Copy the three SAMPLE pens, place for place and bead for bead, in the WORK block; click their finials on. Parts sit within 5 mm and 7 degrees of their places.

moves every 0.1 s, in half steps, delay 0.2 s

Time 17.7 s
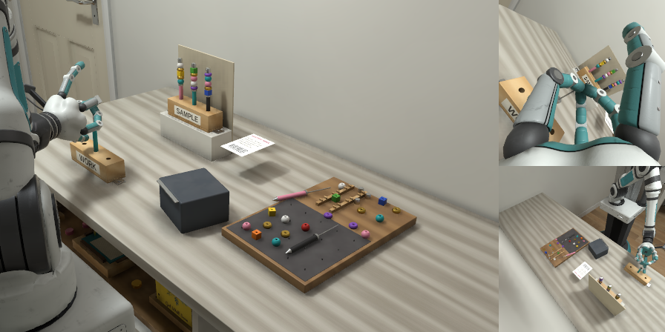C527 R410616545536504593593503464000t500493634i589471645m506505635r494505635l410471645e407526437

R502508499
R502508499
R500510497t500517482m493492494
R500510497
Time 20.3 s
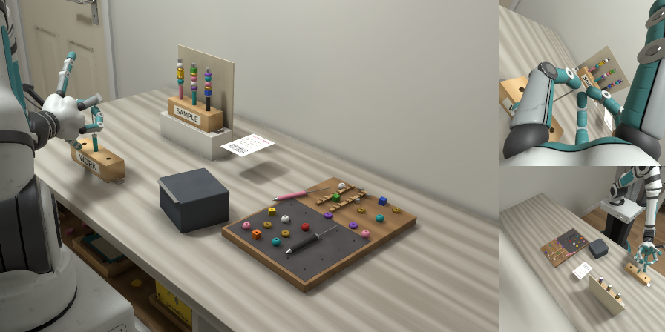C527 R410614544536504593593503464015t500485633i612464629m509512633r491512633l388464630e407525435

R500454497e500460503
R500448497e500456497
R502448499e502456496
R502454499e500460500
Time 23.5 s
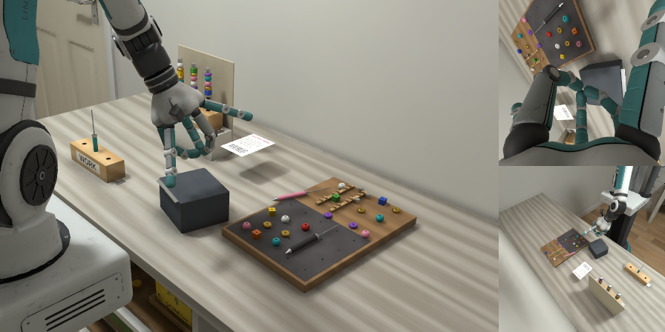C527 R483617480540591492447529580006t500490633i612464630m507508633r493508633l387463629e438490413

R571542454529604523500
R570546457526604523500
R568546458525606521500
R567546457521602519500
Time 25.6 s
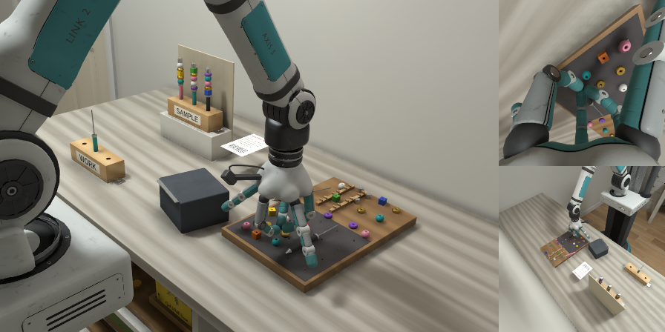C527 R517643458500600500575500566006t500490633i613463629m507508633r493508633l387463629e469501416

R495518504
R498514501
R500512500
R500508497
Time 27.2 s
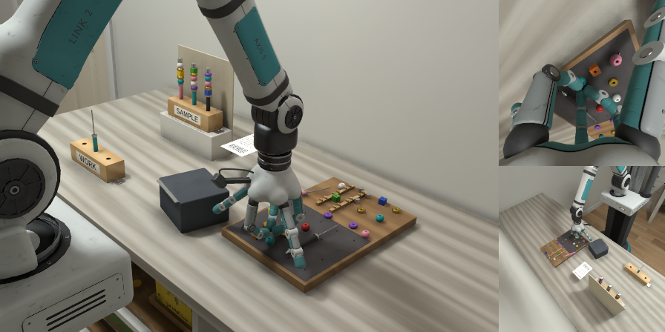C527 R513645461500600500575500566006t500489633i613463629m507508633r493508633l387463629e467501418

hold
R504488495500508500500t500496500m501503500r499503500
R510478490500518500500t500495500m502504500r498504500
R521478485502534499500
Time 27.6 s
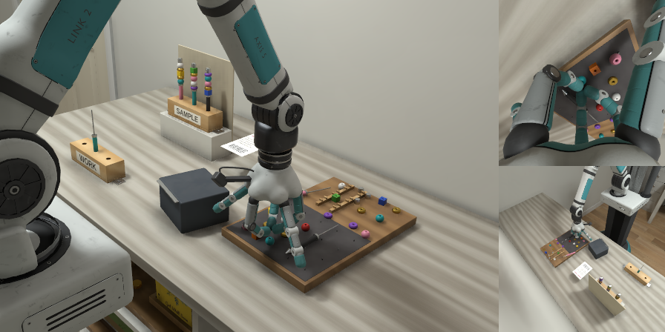C527 R513644461500600500577500564007t500489632i613463629m507509633r493509633l387463629e467501418

R529486482502550499500
R534492483500560500500
R536492489500564500500
R533492494500566500500
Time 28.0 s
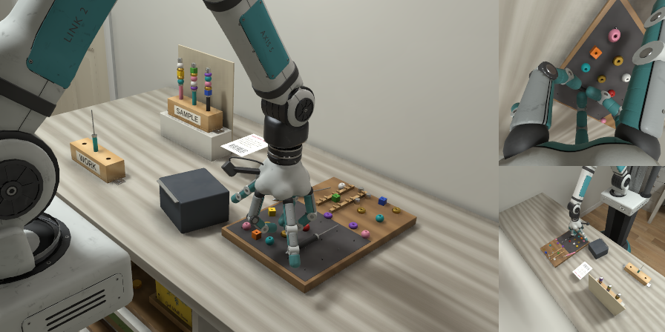C527 R520641457500600500596500528014t500485632i613463629m509512633r491512633l387463629e468500415

R532492499500566500500
R531494505500566500500
R528496512500566500500
R526496519500564500500
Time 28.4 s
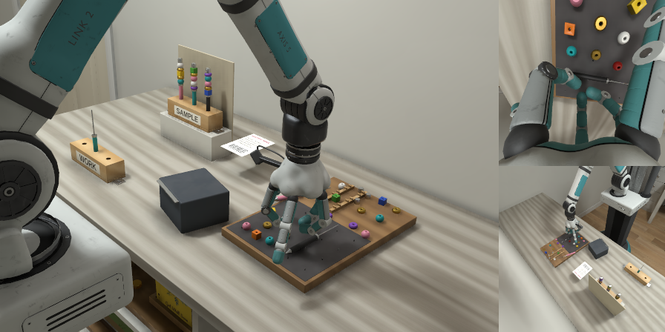C527 R526639458500600500599500483014t500485632i613463629m509512633r491512633l387463629e471502415

R525496524500564500500
R520498525502560499500
R516500526502552499500
R511500522500538500500
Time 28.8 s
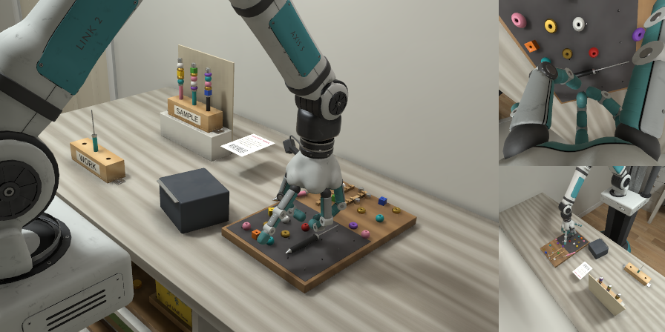C527 R532639463500600500579500439014t500485632i613463629m509512633r491512633l387463629e474505417

R507500517500524500500
R503498508502512499500
hold
R498498497500500500500
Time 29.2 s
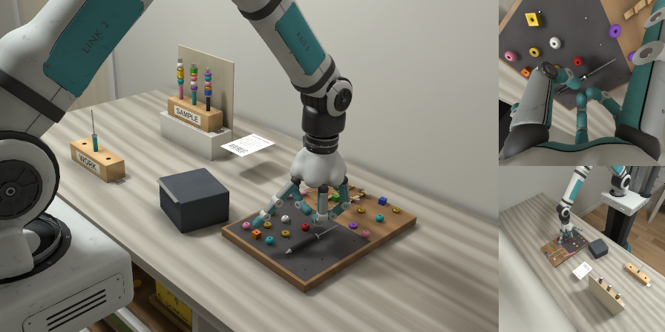C527 R534639467500600500565500424014t500485632i613463629m509512633r491512633l387463629e475507420

hold
R503500500
R516508506
R529518513
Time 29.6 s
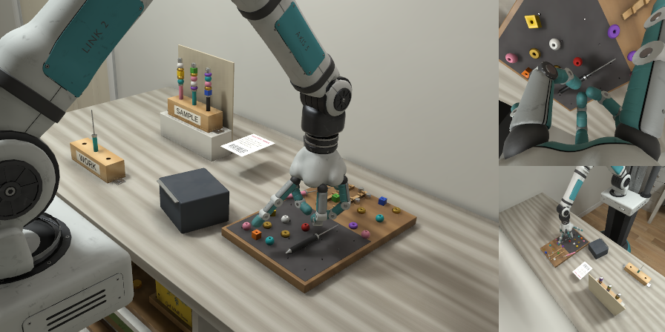C527 R534640467500600500565500424014t500485632i613463629m509512633r491512633l387463629e476507420

R542524521
R546526523
R533526515
R519524509
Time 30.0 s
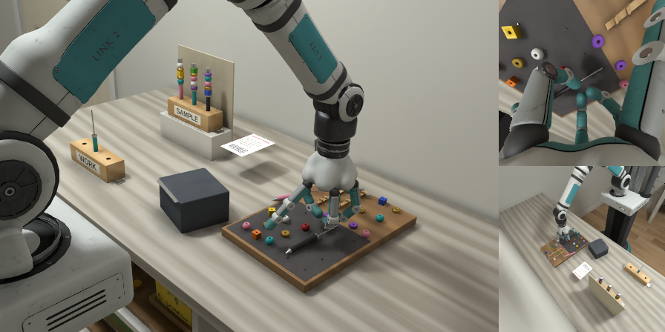C527 R543646472500600500565500424014t500485632i613463629m509512633r491512633l387463629e482515424

R508522504
R502520499
R500510497
hold
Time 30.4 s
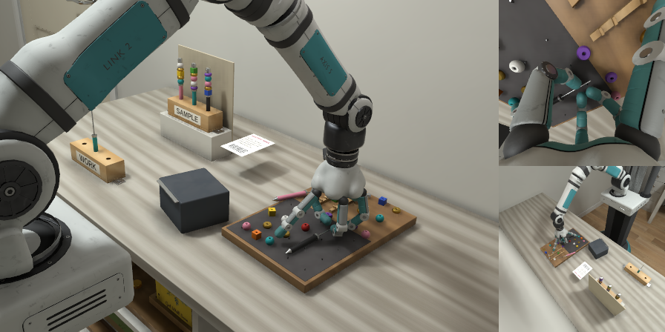C527 R545651473500600500565500424014t500485632i613463629m509512633r491512633l387463629e485520426

hold
R499498498t500502500m499499500r501499500
Rt500505500m497496500r503496500
hold
Rt500505500m500500499r503496500
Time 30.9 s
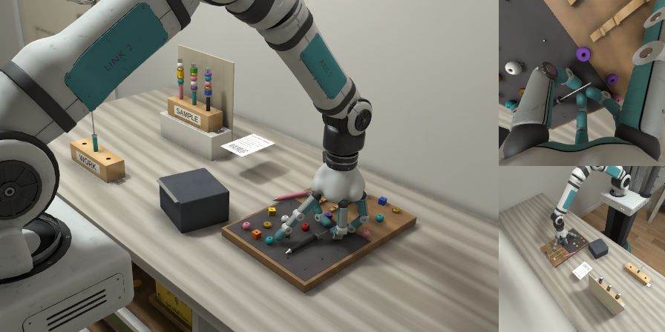C527 R545651473500600500565500424012t500487633i613463629m509511633r492511633l387463629e485520426

Rt500505500m500501499r503496500
Rt500505500r504495500
Rt500505500r504495502
Rt500502498i499501501m497497498r502498497l502500502
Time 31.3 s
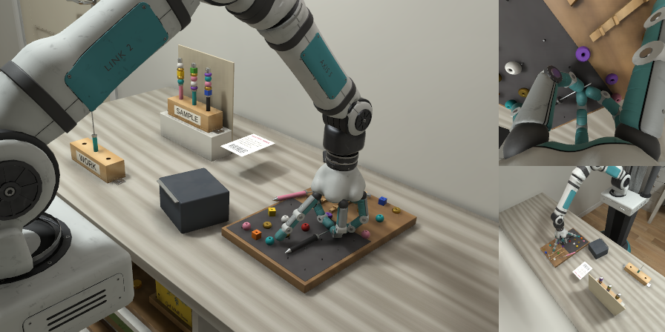C527 R545651473500600500565500424004t500493633i613463629m509512633r495506634l387463629e485520426

Rt500502496i497501503l505501504
R499490498t500504496i496502503m496495498r502497495
R500480497i496502504l504502504
R500466497i496502504r503496497l506502505
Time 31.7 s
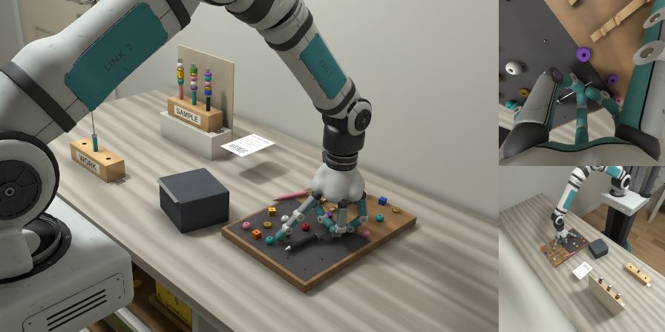C527 R545650473500600500565500424002t500494632i610464632m507510632r495506633l391464633e485520425

R499458498i494502505m497497498l506502505
R499462498i496501503r504495496l504501503
R499472498l503501502
R500484497t500504497i497501502m497497497r504494495l503501502
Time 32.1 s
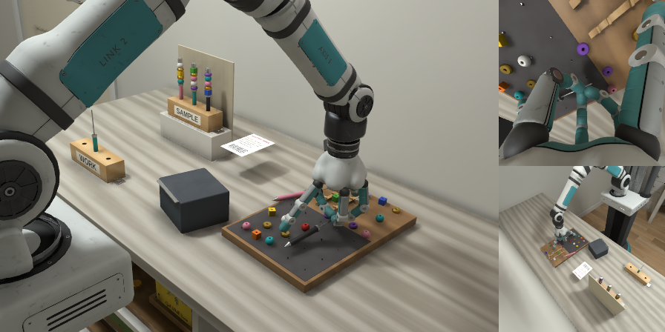C527 R545643473501600500565500424001t500494632i604466637m507509633r495507634l396466637e482516424

Ri496501503m496497497l504501503
Rt500505496i494502504m496496496r505494494l505502503
hold
R497494500t500506495i496501502m495496496r505493493l503501502
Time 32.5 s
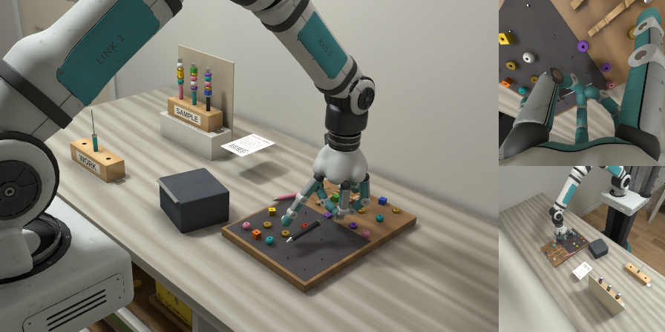C527 R545641473500600500565500424001t500494632i600468640m508508632r495507634l402468641e482515423

R494476502t500506496i497501502l503501502
R484456504502498499500t500504497m496498497r504494494l502501501
R457442512509498496500t500503498i500500499m497498498r504494495l499500499
R429438521517496490500i503499498m497499498r503495495l496499497
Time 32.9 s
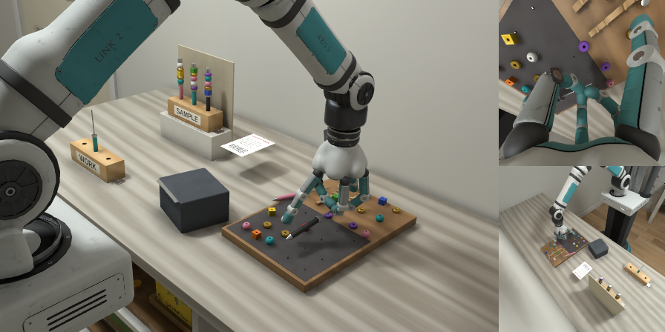C527 R542635474501600502565500424001t500494632i596469642m508508632r495507634l405469642e479512422

R410436525524494482500t500502498i505498497l494498496
R399438528531494478500i506498496l495498497
R398442529534492475500r504495495l495498497
R397446532534488475500i503499498
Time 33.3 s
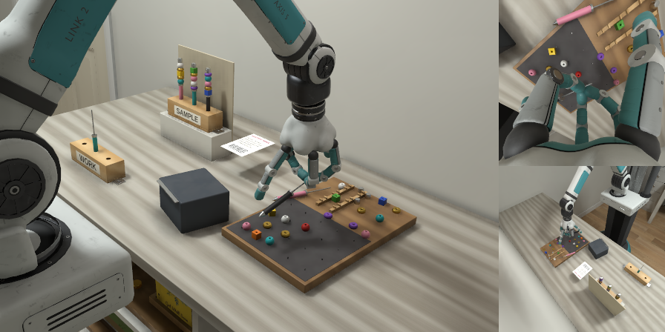C527 R522621481516596522569505428001t500494632i601467639m508508632r495507633l399467638e461496413

R397452535532484477500
R400460535530482476500i502499499l499500499
R429474524520486483500i501500499r504495495
R458486513511490492500i501500499
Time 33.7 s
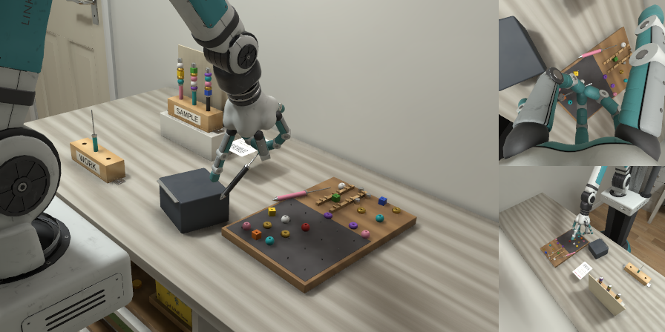C527 R503612489528586543577507437001t500494632i604466637m508508632r495507633l396466637e443487402

R474492511508492494500m497498498r504494495
R474492511506494495500t500503498i498501501l502500501
R473490510506494495500t500504498i495501503m496498497r505494494l505501503
R473490507508494494500i494502504l506502504
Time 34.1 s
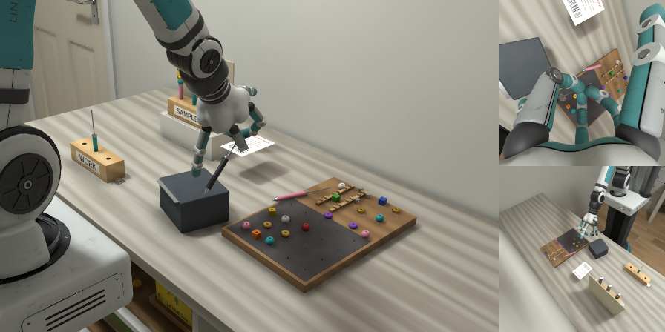C527 R495609493530580552581506442001t500494632i604467637m508508632r495507634l397467637e439486400

R474492509508494494500t500505497i493502504m496497497r505493493l506502504
R473492510509494496500t500505496i494502504m495497496r506492492l506502504
R451488521514488492500i494502503m495496496l505502503
R417484535524478485500t500506495i497501502m495496495
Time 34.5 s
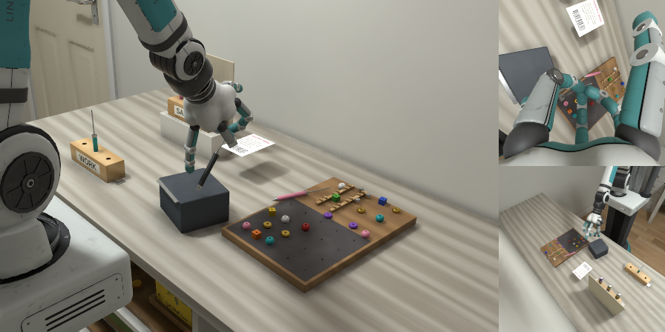C527 R489608496532575558584505447000t500494633i596469641m508508632r495507633l404469642e437485398

R397482545530476483500i498501501m495495495r506491491
R392480548531478485500t500507495m494495495r507491491
R394480552532480487500t500508494m494495494r507490490
R395478553535482487500i501500500m494494494
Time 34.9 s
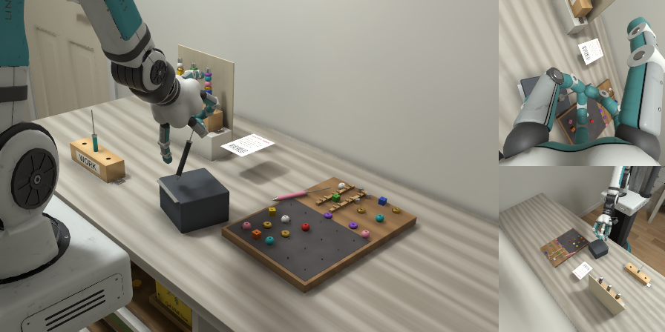C527 R466603507529557577593504462000t500494633i594470643m507507632r495507633l406470643e434485400

R396472555537482486500t500508493m493494493r508489489
R399470555537484486500t500509493
R403468557538486488500i499500500
R404466559539488489500
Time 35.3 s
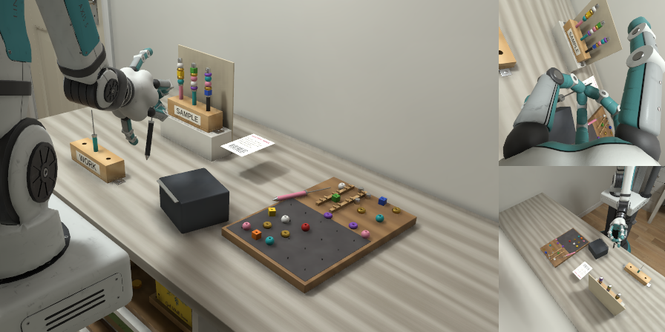C527 R446598518524534591596502473000t500494633i595470643m507507632r495507633l406470643e429488410

R412468556537490490500
R420474550533492491500
R435480537523494494500
R455490523510498497500i499500501m493493492r508488488l501500501
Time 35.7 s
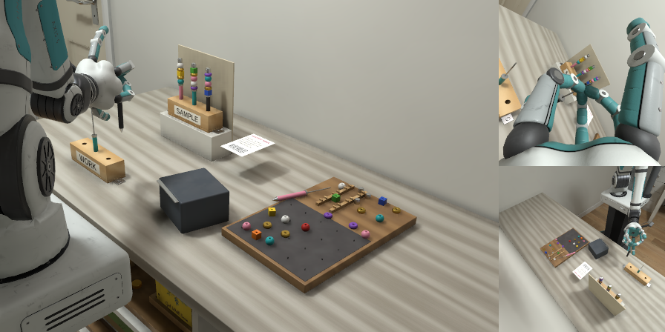C527 R424590533519505598598501481000t500495633i594470643m507507632r496507633l406470643e421495425

R474494511i498500501l502500501
Rt500507494i497501502m494494494r507489489l503501502
R499498498i497501502
Rl503501501
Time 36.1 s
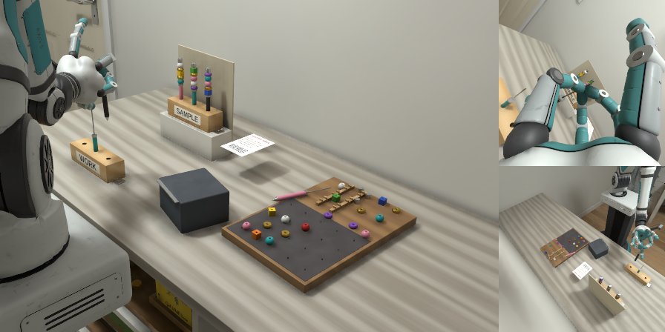C527 R419589535519502598598500481000t500495633i592470644m507507632r496507633l408470644e418497428

Ri498501501
hold
hold
R503498498
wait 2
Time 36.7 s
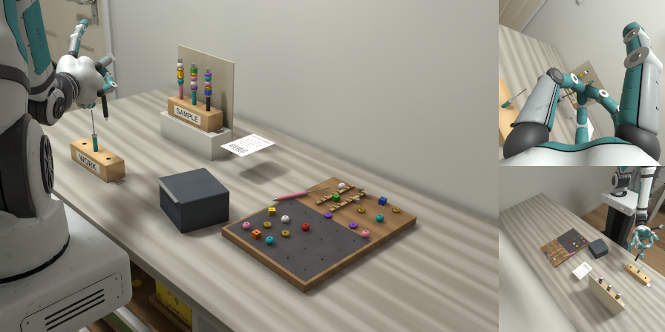C527 R420589535518503598598500482000t500494633i589471645m507507632r496507633l411471645e418497428

hold
R500502497
R500516497e498520501
R500532497e498538501
R500544497e498546504
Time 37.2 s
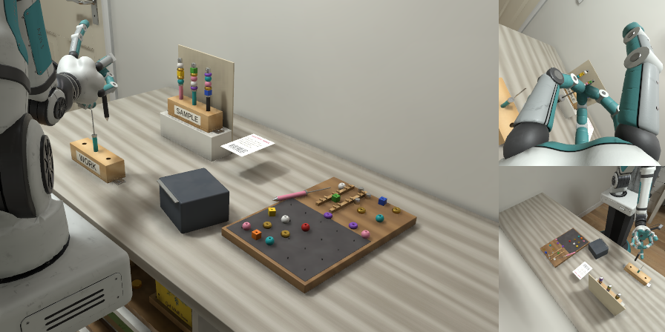C527 R420591535518503598598500482000t500494633i589471645m507507632r496507633l411471645e418499428

R500548497e497548510
R500544497e497546507
R500536497e498542501
R500536497e498540501
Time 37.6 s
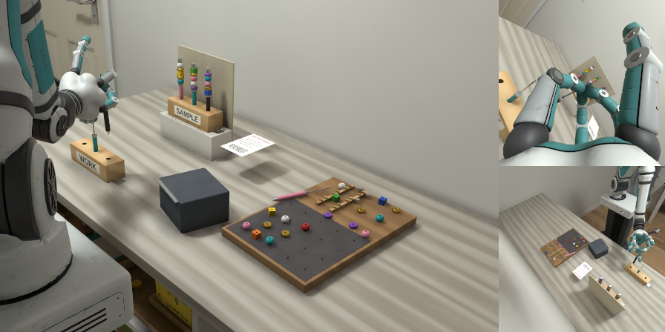C527 R420602535518503598598500482000t500494633i589471645m507507632r496507633l411471645e418509429

R500534497e500540500
R499524498e501534492
Re501518492
hold
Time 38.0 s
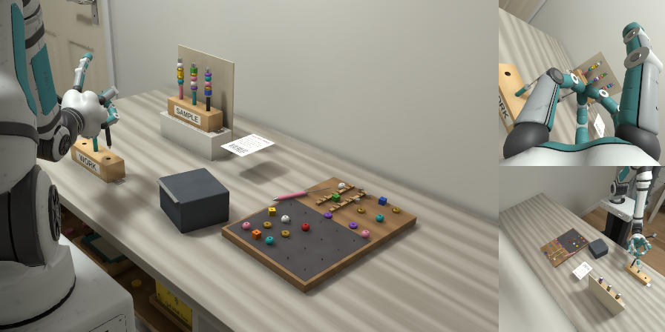C527 R420609535518503598598500482000t500494633i589471645m507507632r496507633l411471645e418517428

hold
hold
R502500499
hold
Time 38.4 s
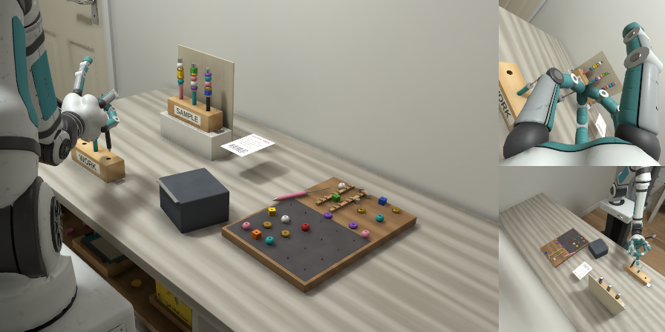C527 R419609535518502598598500482000t500494633i589471645m507507632r496507633l411471645e418517428

R502504499497500500500
R499508498496500501500
R499508498494500502500
R500508500494500502500
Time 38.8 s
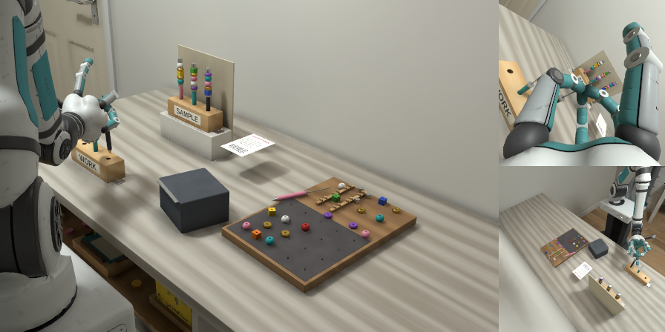C527 R420610535518504598598500482000t500494633i589471645m507507632r496507633l411471645e418517428

R500508500494500502500
R502510499
R500510497
R500510497
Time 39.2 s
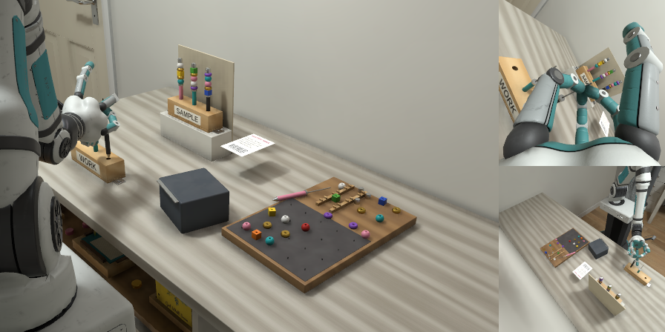C527 R419613536518508598598501482000t500494633i589471645m507507632r496507633l411471645e418517428

R499508498
R502508499
R500510497t500507495r508489488
R500510497
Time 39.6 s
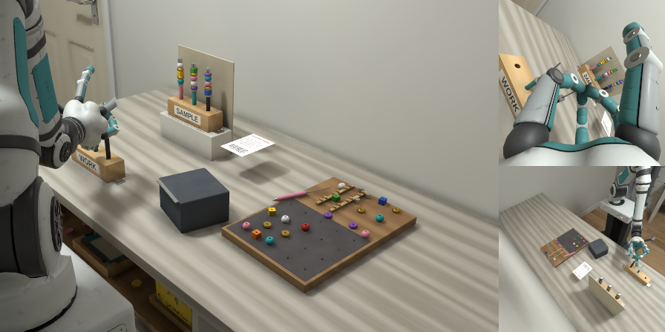C527 R419615536518509598598501482000t500494633i589471645m507507633r496507633l411471645e418519430

R500510497
R502508499t500504498i502499499m495497496r506491491l499500500
R502508499t500501499i505498497m497499497r505493493l495498498
R500510497i509497495m497499498r504494494l492497496
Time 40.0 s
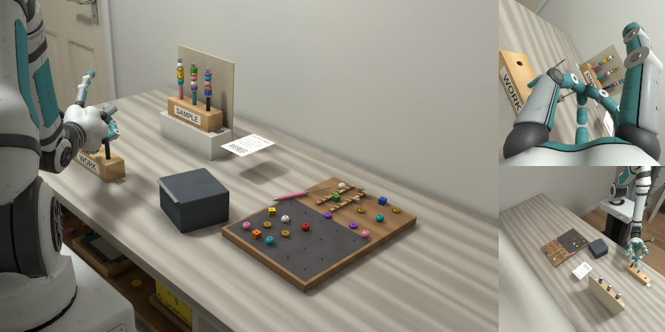C527 R419618536518509598598501482000t500494633i589471645m507507633r496507633l410471645e417520432

R500510497i510497494l491497495
R499508498i508497495l492497495
R499510498i506498496l491498494
R500514500i504499497l489497493
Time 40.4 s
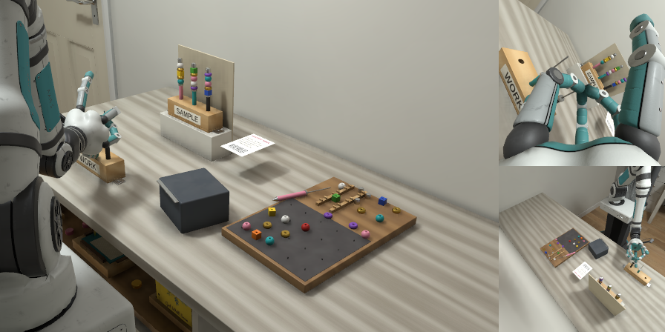C527 R419620535518508598598501482000t500494633i600467639m508507633r495506633l408469644e417521434

R500498500i504499498
Ri503499498l485497491
hold
hold
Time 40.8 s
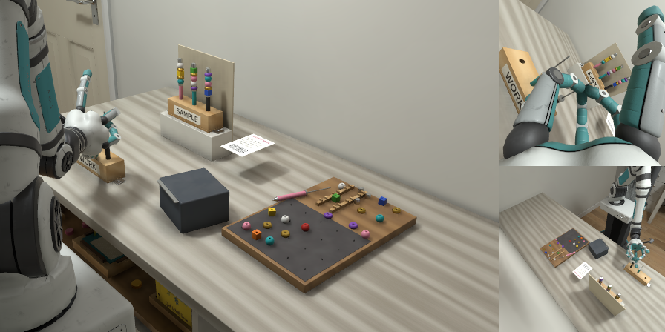C527 R419620536518508598598501481000t500494633i604466636m508507633r495506633l406468642e417521434

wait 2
R500500497497500500500m498499498r504495495l492498496
R500498497t500501500m499500500r501498499l497499498
R500496497t500499500m500501500r500501500l501500500
R499492496
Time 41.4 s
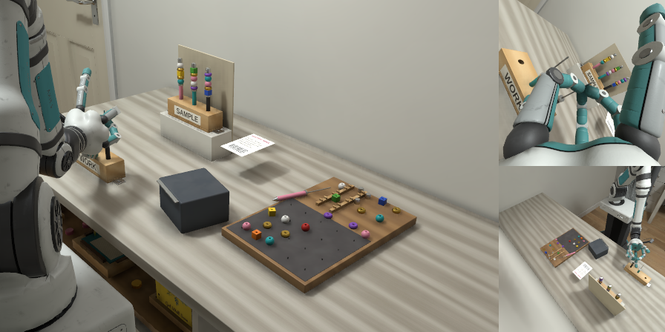C527 R419619536519509598598501481001t500494633i605466636m508507633r495506633l406468642e417521433

R499482496t500498500m500501500r499501500
R501476494t500496500i503499498m501503500r499502499l493499496
R500474493t500493500i505498496m503506500r497505499l487497492
R500474493t500493500i506498495m502505500l486497491
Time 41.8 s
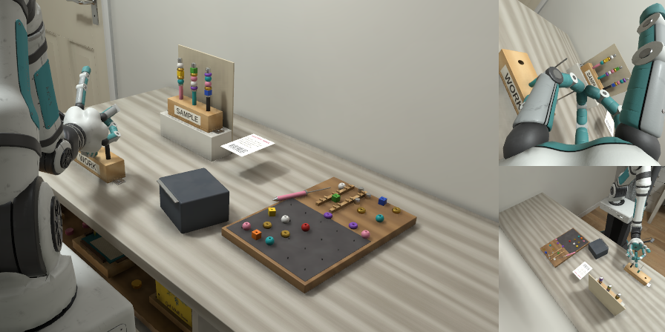C527 R419617536518509598598501481004t500492633i605466636m509509633r494507634l407468642e417519431

R501484494m500502500l488497492
Rt500498500i504499497
Rl495498496
Rm499499500
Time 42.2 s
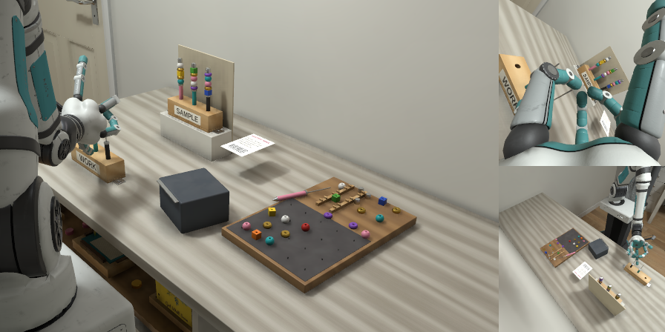C527 R419613535518509598598501481015t500485633i611464631m510513633r492512633l391464632e418517427

R500496497
R500488497l499500499e500492503
R500474497e500476503
R500460497e498464501
R500450497l498500498e501456494
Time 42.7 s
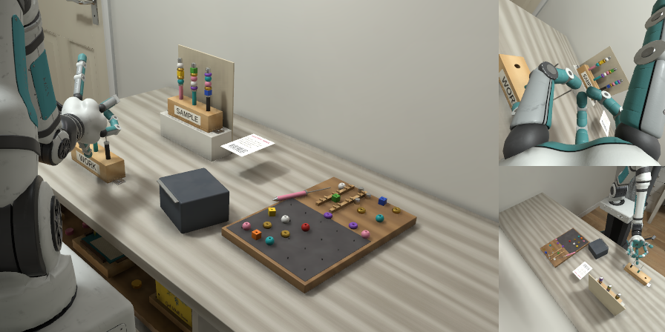C527 R419611535518509598598501481014t500485633i613463629m509512633r491512633l388464630e418514427

R500448497l498499498e501456494
R502454499e500458500
R500456500e500460503
R499456498l499500499e498460501
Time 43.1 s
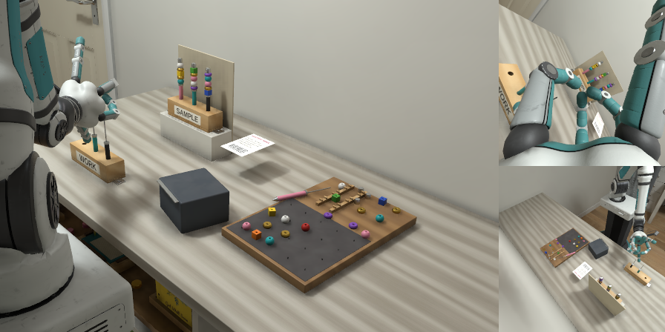C527 R419601534518509598598501481014t500485633i613463629m509512633r491512633l389464631e418504426

R500464497e499464508
R502482496e498478514
hold
Rl498499498
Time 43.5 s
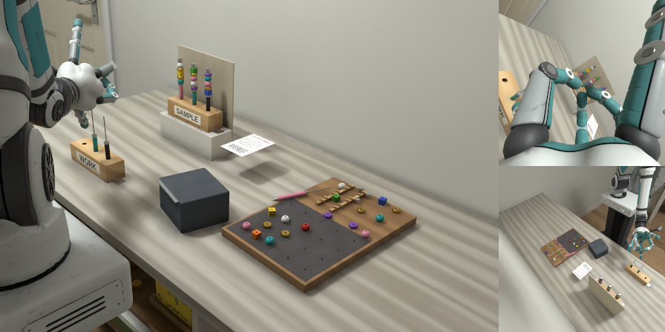C527 R419593535518509598598501481014t500485633i613463629m509512633r491512633l389464631e418497428

hold
R500496497
Rl499500499
R513500491495500504500t500497500m502503500r498502500
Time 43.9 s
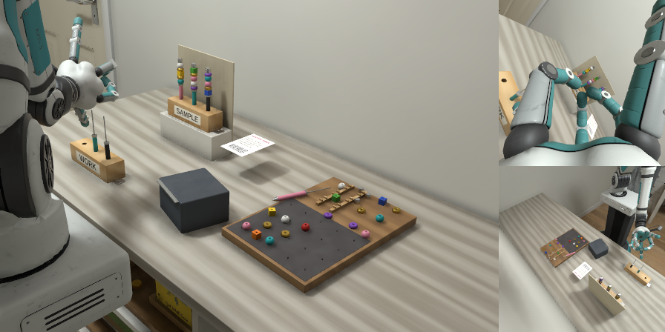C527 R419593535518509598598501481014t500485633i613463629m509512633r491512633l388463630e418497428

R532506479488502511500
R559516470478504521500
R586528462467508529500l498499498
R604534457460514534500
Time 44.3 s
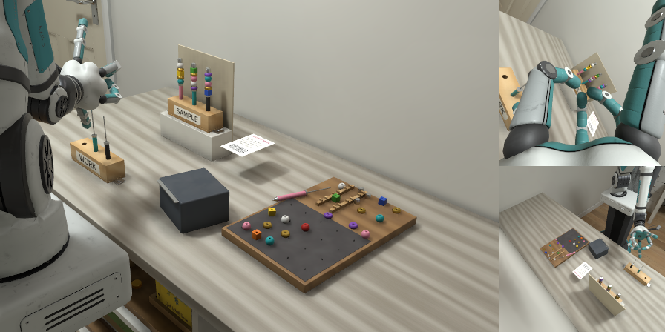C527 R426596531519520596598507480020t500482633i613463629m511514633r490514633l389464631e422494423

R612534457458520538500
R617530460458524538500l499500499
R619524464460526534500
R621520467461528528500
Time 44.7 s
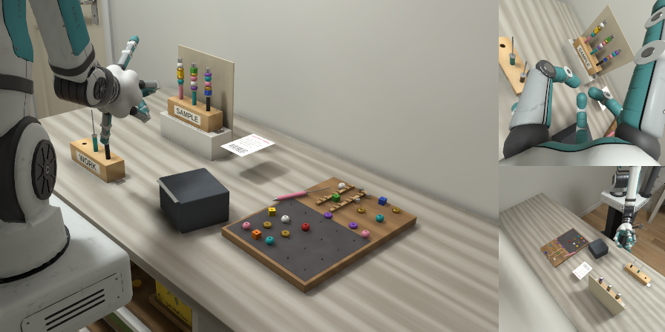C527 R447604523520549585591523465020t500482633i613463629m511515633r489514633l387463629e431488411

R624516470460526524500
R625520474459524525500
R626530476457522526500
R625546479457524529500
